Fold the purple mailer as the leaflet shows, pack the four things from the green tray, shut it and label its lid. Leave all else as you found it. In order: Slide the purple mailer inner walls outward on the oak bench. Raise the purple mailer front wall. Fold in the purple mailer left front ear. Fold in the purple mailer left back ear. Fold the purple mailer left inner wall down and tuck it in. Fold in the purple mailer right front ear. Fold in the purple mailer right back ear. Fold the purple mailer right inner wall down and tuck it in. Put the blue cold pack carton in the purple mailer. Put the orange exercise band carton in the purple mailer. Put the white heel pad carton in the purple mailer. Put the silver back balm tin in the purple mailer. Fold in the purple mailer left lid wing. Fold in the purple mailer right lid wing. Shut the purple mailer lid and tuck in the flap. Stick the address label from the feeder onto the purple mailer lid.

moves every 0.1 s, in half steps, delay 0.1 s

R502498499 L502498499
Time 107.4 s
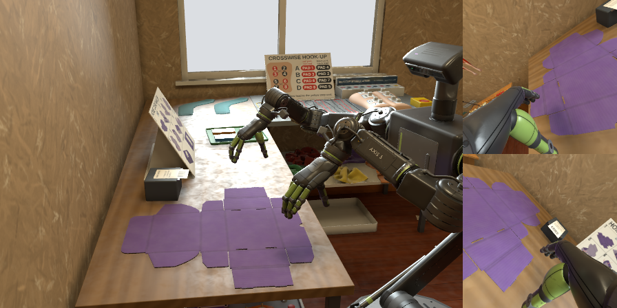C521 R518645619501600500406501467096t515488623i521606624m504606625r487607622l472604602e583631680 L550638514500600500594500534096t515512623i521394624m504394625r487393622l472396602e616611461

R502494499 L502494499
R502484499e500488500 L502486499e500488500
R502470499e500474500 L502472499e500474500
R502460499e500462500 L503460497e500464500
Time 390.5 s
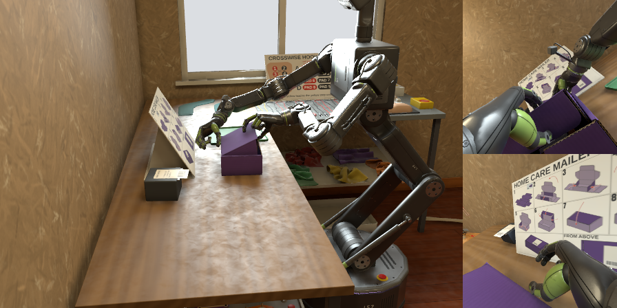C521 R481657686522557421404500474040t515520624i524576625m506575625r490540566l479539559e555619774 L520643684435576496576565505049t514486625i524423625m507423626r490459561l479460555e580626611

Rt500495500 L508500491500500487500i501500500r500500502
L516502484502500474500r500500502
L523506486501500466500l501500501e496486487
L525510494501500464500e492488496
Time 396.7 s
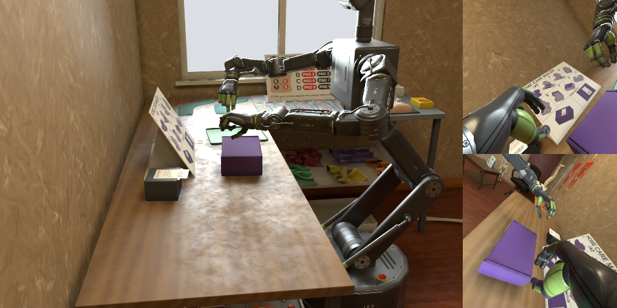C521 R502629711497599483483483403025t515527624i524567625m506567625r490540566l478539560e556598797 L497625637445573540568567470031t515476624i524430625m506430625r490460566l478461559e606601576

L431520436502464527500e475540527
L441530429500460519500e480540528
L453536427496458514500e483532525
L468540433494462508500e486526521
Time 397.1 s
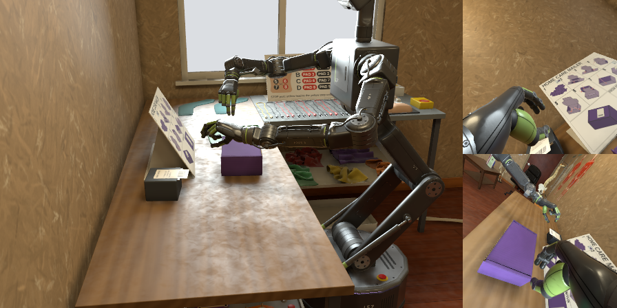C521 R502629711497599483483483403025t515527624i524567625m506567625r490540566l478539560e556598797 L480629624424559526558580488031t515476624i524430625m506430625r490460566l478461559e601610582

L479536444492468502500e489522518
L488528458494476500500
L495518472496484499500
L498508488498492501500
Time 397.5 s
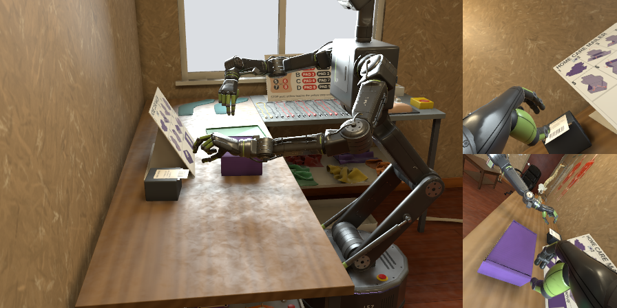C521 R502629711497598483483483403025t515527624i524567625m506567625r490540566l478539560e556598797 L474637610418557504557582498031t515476624i524430625m506430625r490460566l478461559e599614585

L501500497498496501500
hold
hold
hold
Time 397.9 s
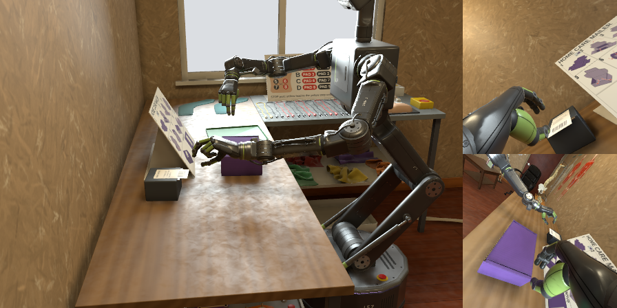C521 R502629711497598483483483403025t515527624i524567625m506567625r490540566l478539560e556598797 L474639608418558500558582500031t515476624i524430625m506430625r490460566l478461559e598615586

hold
hold
L500496500
L500494500
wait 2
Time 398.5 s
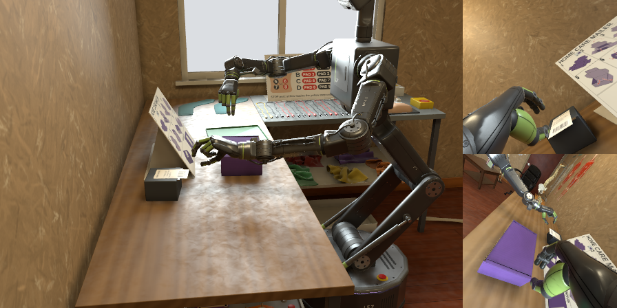C521 R502629711497598483483483403025t515527624i524567625m506567625r490540566l478539560e556598797 L474638608418558500558582500031t515476624i524430625m506430625r490460566l478461559e598615586

hold
L496522501499500511500e494524521
L492548502501500521500e485544538
R501498502 L492562507501500523500e476544548
L485550507500500519500e464528545
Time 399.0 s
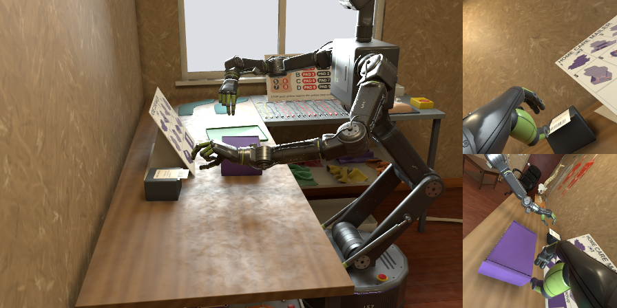C521 R502629711497598483483483403025t515527624i524567625m506567625r490540566l478539560e556598797 L473643608414551500551586500031t515476624i524430625m506430625r490460566l478461559e597619589

L475532506500500513500
L466518505500500506500
L463508502499500503500
L473502500
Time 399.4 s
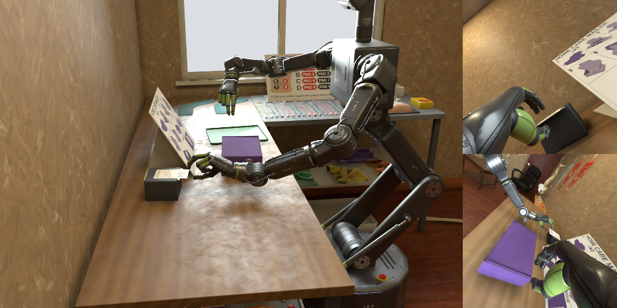C521 R502629711497598483483483403025t515527624i524567625m506567625r490540566l478539560e556598797 L467651609410543500543590500031t515476624i524430625m506430625r490460566l478461559e589623598

hold
hold
hold
hold
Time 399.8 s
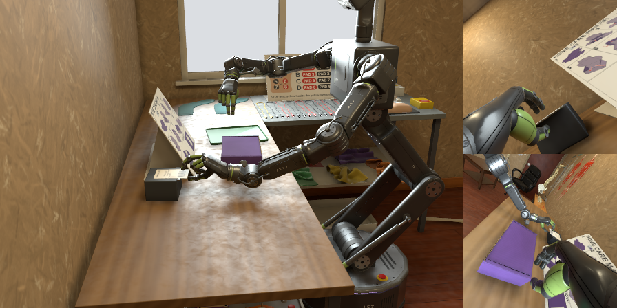C521 R502629711497598483483483403025t515527624i524567625m506567625r490540566l478539560e556598797 L463652609409542500542591500031t515476624i524430625m506430625r490460566l478461559e585622602

hold
L501498502t500495500i500504500m500505500
hold
Lt500495500i500505500m500505500
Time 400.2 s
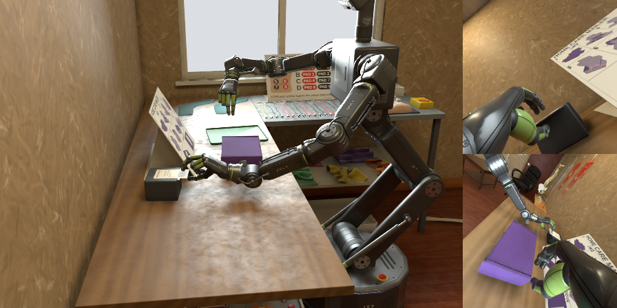C521 R502629711497598483483483403025t515527624i524567625m506567625r490540566l478539560e556598797 L463652609409542500542591500026t515473624i524432625m506433625r490460566l478461559e585622602

Lt500496500i500505500m500505500
Lt500496500i500505500m500505500
Lt500496500i500505500m500505500
Lt500496500i500505500m500505500
